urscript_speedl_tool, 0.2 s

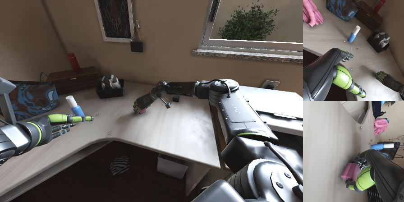R -66 499 542, -27 86 43, -81 3 -58, 45, tips 16 16 124, 21 77 125, 4 76 125, -13 76 122, -27 73 110. L -249 281 261, 52 51 68, 85 -36 -38, 96, tips 15 12 123, 21 -106 124, 4 -106 125, -13 -107 122, -28 -104 102. Head -28 38. Camera 529, 0 62 79, 100 0 0

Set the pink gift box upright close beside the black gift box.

speedl(in_tool([-0.064, -0.062, -0.106, 0.14, -0.02, 0.20]), a=5) # right
rq_move(174) # right
set_thumb([0.000, 0.000, 0.000]) # right
set_index([0.000, 0.000, 0.000]) # right
set_middle([0.000, 0.000, 0.000]) # right
set_ring([0.000, 0.000, 0.000]) # right
set_little([0.000, 0.000, 0.000]) # right
speedl(in_tool([0.000, 0.000, 0.000, 0.00, 0.00, 0.00]), a=5) # left
rq_move(0) # left
set_thumb([0.000, 0.000, 0.000]) # left
set_index([0.000, 0.000, 0.000]) # left
set_middle([0.000, 0.000, 0.000]) # left
set_ring([0.000, 0.000, 0.000]) # left
set_little([0.000, 0.000, 0.000]) # left
set_head([0.00, 0.00])
